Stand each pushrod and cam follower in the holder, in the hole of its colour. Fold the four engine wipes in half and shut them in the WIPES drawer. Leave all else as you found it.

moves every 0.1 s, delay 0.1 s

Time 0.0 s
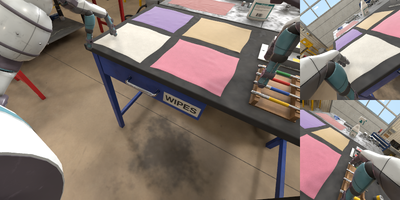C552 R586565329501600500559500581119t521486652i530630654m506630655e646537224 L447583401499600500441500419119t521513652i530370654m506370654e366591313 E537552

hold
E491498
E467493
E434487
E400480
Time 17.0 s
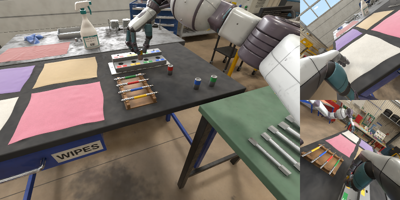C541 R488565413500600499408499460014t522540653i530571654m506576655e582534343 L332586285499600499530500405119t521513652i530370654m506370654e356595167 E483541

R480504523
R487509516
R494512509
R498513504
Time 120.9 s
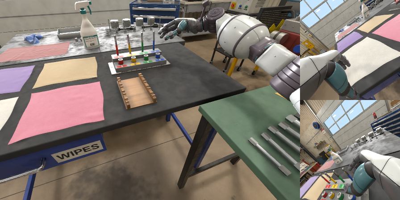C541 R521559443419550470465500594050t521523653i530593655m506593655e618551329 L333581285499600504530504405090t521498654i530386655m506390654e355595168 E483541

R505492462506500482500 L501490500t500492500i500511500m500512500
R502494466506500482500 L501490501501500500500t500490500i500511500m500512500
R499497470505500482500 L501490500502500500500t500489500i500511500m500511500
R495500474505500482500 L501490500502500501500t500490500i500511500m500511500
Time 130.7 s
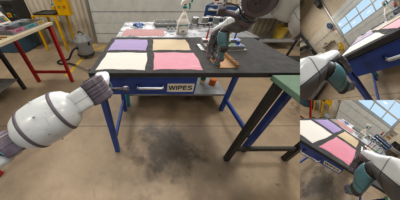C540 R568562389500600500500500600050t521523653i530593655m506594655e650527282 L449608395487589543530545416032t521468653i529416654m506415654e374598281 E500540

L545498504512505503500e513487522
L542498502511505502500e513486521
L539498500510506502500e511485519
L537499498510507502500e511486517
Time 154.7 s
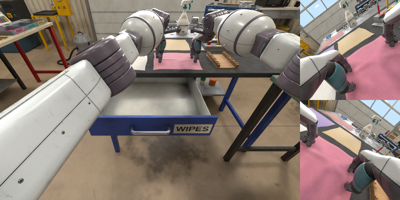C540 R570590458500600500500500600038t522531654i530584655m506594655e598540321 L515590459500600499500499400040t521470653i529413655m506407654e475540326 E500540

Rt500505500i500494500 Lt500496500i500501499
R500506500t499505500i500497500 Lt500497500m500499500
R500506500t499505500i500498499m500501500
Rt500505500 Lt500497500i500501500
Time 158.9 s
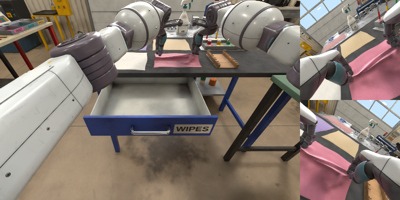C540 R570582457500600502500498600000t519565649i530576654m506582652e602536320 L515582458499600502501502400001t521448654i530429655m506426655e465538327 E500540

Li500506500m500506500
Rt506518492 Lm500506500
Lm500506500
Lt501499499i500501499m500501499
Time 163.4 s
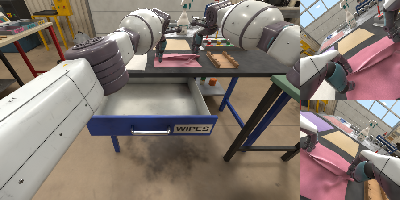C540 R570582457500600502500498600000t517568648i531572653m506582653e602536320 L516590459500600500501500400032t521468653i530416655m506416654e472540326 E500540

Rt504489503i500498501m500496501
Ri500496500m500496500 Li500499500
Ri500495500m500495500
Ri500495500m500495500 Lm500501500
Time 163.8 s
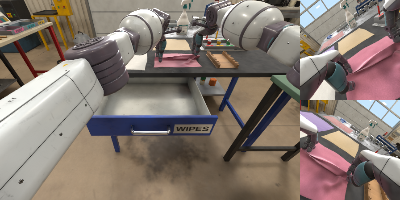C540 R570582457500600502500498600002t521552653i530570655m506579654e602536320 L516590459500600500501500400032t521468653i530416654m506416654e472540326 E500540

Ri500495500m500495500 Lt500497500i500503500m500504500
Rm500495500 L500500500m500505500
Rm500495500 Lt500496500m500505500
Rm500495500 L500501501t500496500i500503500m500505500
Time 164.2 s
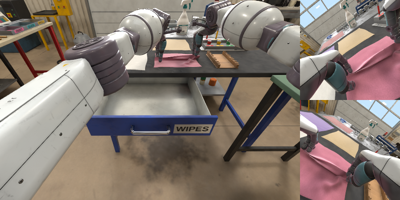C540 R570582457500600502500498600000t521550653i530566655m506573654e602536320 L516590459500600500501500400028t521467653i530418654m506418654e472539326 E500540

Rm500495500 Lm500505500
Rm500495500 Lt500497500i500503500m500505500
Rt501504499i500496499m500499500 Lt500496500i500503500m500505500
Rt501505499 Li500503500m500505500
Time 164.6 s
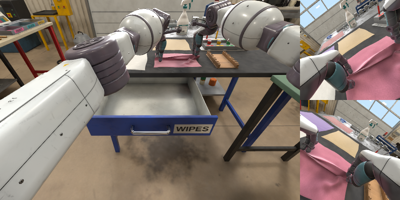C540 R570582457500600502500498600000t521550653i530566655m506567655e601536320 L516590459500600500501500400020t521463653i530421654m506424655e472539326 E500540

Lt500496500i500503501m500505500
Lt500496500i500503501m500506500
Rm500499500 Lt500495500i500504500m500506500
Lt500495500i500506500m500506500
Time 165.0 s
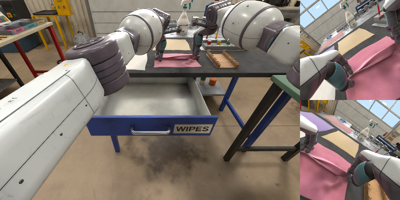C540 R570582457500600502500498600000t521551654i530565655m506568655e602536320 L516590459500600500501500400011t522459653i530424655m506431655e472539326 E500540

Lt500496500i500507499m500506499
Lt500495500i500506500m500506499
Rt500503499 Lt500495500i500507499
Ri500497499 Lt500494500i500506500
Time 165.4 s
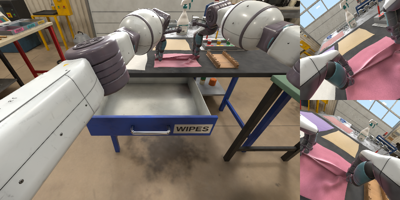C540 R570582457500600502500498600000t521551654i530565655m506567655e602536320 L516590459500600501501501400003t522456654i530430655m505436655e472539326 E500540

Lt500498499i500507499m500502499
Ri500498499 Lt500495499i500504499m501503499
Lt501485495i500510496m501507497
Lt502474491i499515493m501510495
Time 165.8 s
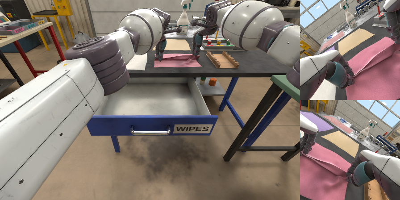C540 R570582457500600502500498600000t521551653i530566655m506567655e602536320 L516590459500600501501501400001t522456654i530433656m506436656e472539326 E500540

Lt503466486i499521490m501513493
Ri500497499
hold
Li497520491
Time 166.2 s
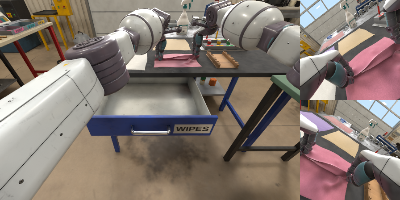C540 R570582457500600502500498600000t521551653i530566655m506567655e602536320 L516590459500600501501501400000t522454654i532434655m505437655e472539326 E500540

Ri499497499
hold
Rt501507498i499493498m500499499 Li494517492
Rt502518493i499486495m500496497
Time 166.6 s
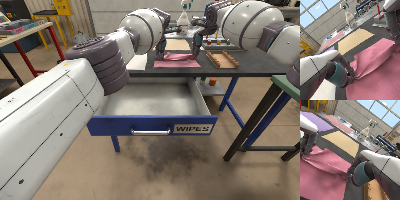C540 R570582457500600502500498600000t521551653i530566655m506567655e602536320 L516590459500600501501501400000t521453654i535437654m505437655e472539326 E500540

Rt504528489i499480492m500492496 Lt504469487
Rt504529487i499479490m500493496 Li499518492
Ri498479491 Li500519492
hold
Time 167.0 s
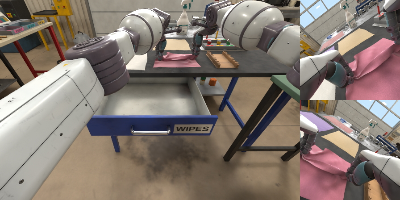C540 R570582457500600502500498600000t520555652i532564655m506564652e602536320 L516590459500600500500500400000t520453653i530436654m505437655e472539326 E500540

Rt504513495i502489496m501499500 Li495515493
Rt504506497i504493497m500501501
Rt503501498i504496498m500503501
Rt501498500i501500500m499503502 Li497515492m502512494
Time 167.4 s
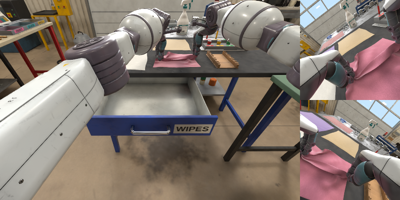C540 R570582457500600502500498600000t519555652i530565655m506565653e602536320 L516590459500600500501500400000t519452653i532438654m505437655e472539326 E500540

Rt501499500
Rm500501501
Ri500499499
Li496515493
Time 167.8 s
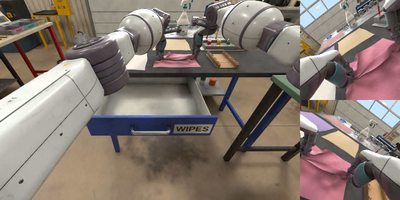C540 R570582457500600502500498600000t519552652i531566655m505568655e602536320 L516590459500600500501500400000t520452653i533438653m506437655e472539326 E500540

Ri500499499
hold
Li497516493
Ri499498500
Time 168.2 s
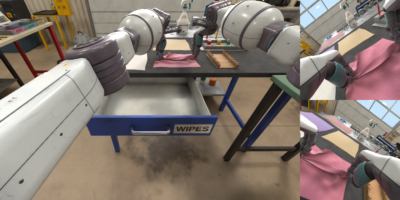C540 R570582457500600502500498600000t519552652i531565655m505567655e602536320 L516590459500600500501500400000t519452653i530437654m506437655e472539326 E500540

hold
Rt502501500m500499500
Rm500499499 Li501517492
hold
Rt502499500i500501500m500502500 L499502500
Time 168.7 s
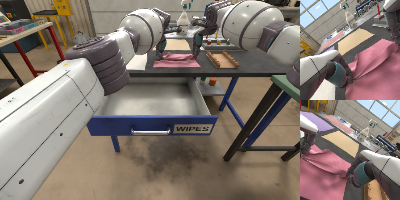C540 R570582457500600502500498600000t519552652i530565655m505566654e602536320 L516590459500600501501501400000t517452653i526437654m506436656e472539326 E500540

Rt501488501i501511501m500511501
R499501501t502478501i501520501m500518500
Rt501474500i500522500m501522500
R498501502t500481500i499517499
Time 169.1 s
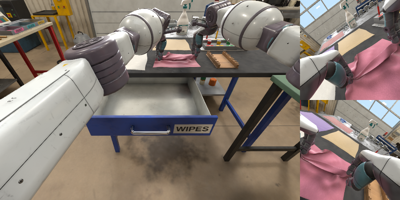C540 R570582457500600502500498600021t521538653i531578656m505579654e601536320 L516590459500600501500501400000t517452653i526437654m506436656e472539326 E500540

R498501502499500500500t500490500i499510499
R497502502
R497502502
R497502503499500500500t501501500i499500499
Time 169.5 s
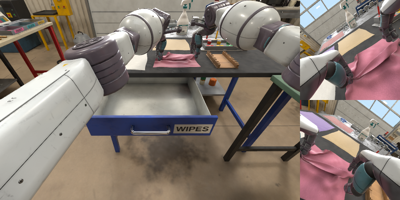C540 R569583458500600501500499600048t521524653i530592655m506591654e599536321 L516590459500600501500501400000t517452653i527437654m506436656e472539326 E500540

R497503503
R496504503
R498505502
R499506502
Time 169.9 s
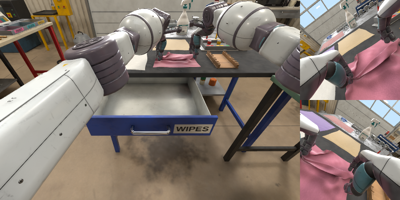C540 R567584459500600500500500600046t522525653i529591654m506591654e596537322 L516590459500600501500501400000t517452653i527437654m506436656e472539326 E500540

R499507501
R499508500499500499500
R500508500
R500508500500500500500
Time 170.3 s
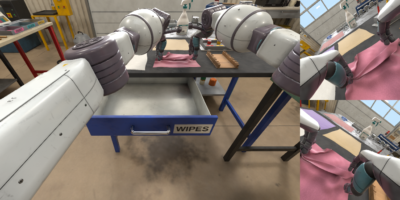C540 R567587459500600499500501600046t522525653i529591654m506591654e595538322 L516590459500600501501501400000t517452653i527437654m506436656e472539326 E500540

R500507500
R500506500
hold
R500502501
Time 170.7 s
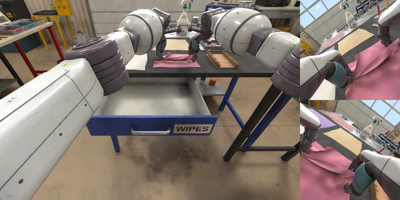C540 R567589459500600500500500600046t522525653i529591654m506591654e595540322 L516590459500600501500501400000t517452653i527437654m506436656e472539326 E500540

hold
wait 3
R500501500
R500502500
R500503500
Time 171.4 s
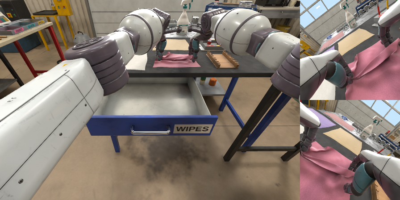C540 R567590459500600500500500600046t522525653i529591654m506591654e595540322 L516590459500600501500501400000t517452653i527437654m506436656e472539326 E500540

R499503500
R499503500 L499503500
Rm499500500
R500503501
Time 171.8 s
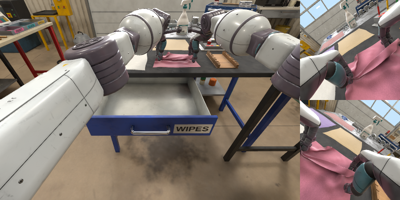C540 R567590459500600500500500600046t521525653i529591654m506592654e595540322 L516590459500600501500501400000t517452653i527437654m506436656e472540326 E500540

Ri500500501
Rm500500501
R500503500t500502500
Rt501506499i500497499m500498500
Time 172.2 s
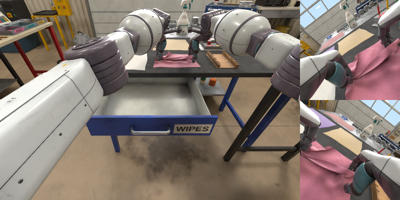C540 R567590459500600500500500600046t521525653i529591655m506591654e595540322 L516590459500600501500501400000t517452653i527437654m506436656e472540327 E500540

Rt500505500
Rt500500501i500501500m500502500 Lt507476491i502512495m500508496
R500503500500500500500t499484503i500516503m500515502 Lt505502499i502488501m499487500
Rt500470502i500529502m500528501 Lt504534502i503460503m499463502
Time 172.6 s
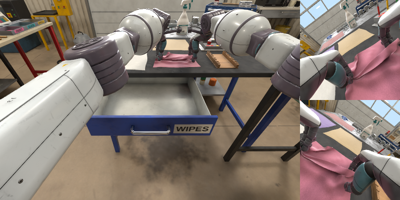C540 R567590459500600500500500600042t522529653i529590654m505591654e596540322 L516590459500600501500501400000t517452653i528437654m506436656e472540327 E500540

Rt500464500i500531500m500526502 Lt505542501i502454501m500458501
Rt501467496m501527498 L500502501t502541500i501463499m501464498
Rt501477494i500509498m501522497 Lt501530497i501480497m502475496
Rt500491498m501520497 Lt500521496i500489498m502477495
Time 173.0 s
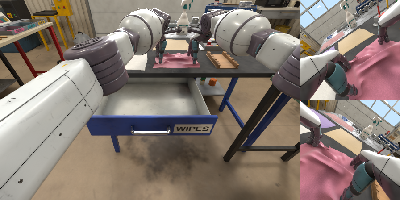C540 R567590459500600501500499600114t522489652i529624655m506623654e596540322 L516590459500600501501501400081t522493654i530392655m506392654e472540327 E500540

Rt499500500m500514497 Lt500515497i500492499m500489499
Rm500505500 Lt500507498
R501503500t500507502i501506498m499498501 Lt500494502i500503501m499504502
Rt500509502i501504499m499493502 Lt500484503i500509501m499508502
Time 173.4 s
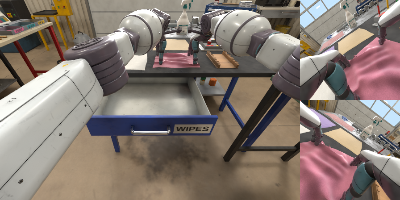C540 R567590459500600501500499600119t521488652i529621656m506636652e596540322 L516590459500600501501501400104t522507651i530385654m506380653e472540326 E500540

Rt501512503i500501500m500492502 Lt500493502i500502500m500503501
R501504500t500511502 Lt500496501m500504501
Ri500499500m500496501 Lt500497500i500503500m500503500
Rt500506501i500499500 Lt500490500i500509500m500505500
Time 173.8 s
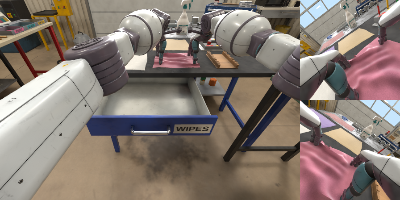C540 R567590459500600500499500600110t521496654i530623656m506629654e596541322 L516590459500600501501501400089t522497654i530389654m506386654e472540327 E500540

Lt500489500m500505500
R500504501t500503500 Lt500492500m500504500
Rt500502500i500501500m500498500 Li500503500m500505500
R501504501t500501500i500502500 Lt500498500
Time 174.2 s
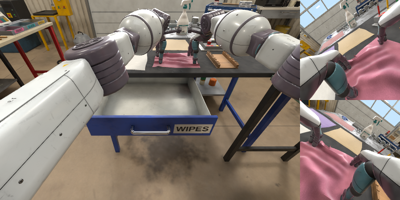C540 R567590459500600500499500600109t521497654i530623655m506628655e596541322 L516590459500600500501500400074t522489654i530398654m506390654e472540327 E500540

Rt501500500 Lt500499500
Rm500499500 Li500501500m500503500
Rt500499500i500502499
hold
hold
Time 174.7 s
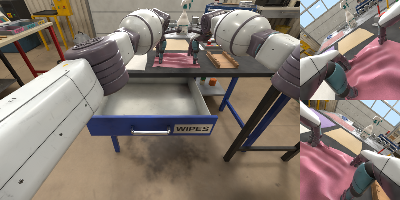C540 R567590459500600500499500600109t521496654i530623656m506628654e596541322 L516590459500600500501500400071t522489654i529400654m506394654e472540326 E500540

hold
Lt500500499
hold
hold
Rt500499500 Lt500499500i500501500
Lm500502500
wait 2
Rt500500499
hold
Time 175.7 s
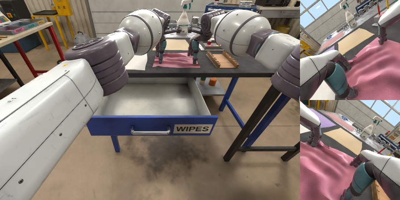C540 R567590459500600500499500600109t521496654i530622656m506628654e596540322 L516590459500600501501501400071t522489653i529401654m506395654e472540326 E500540

Ri500503499
hold
Rm500499500
hold
hold
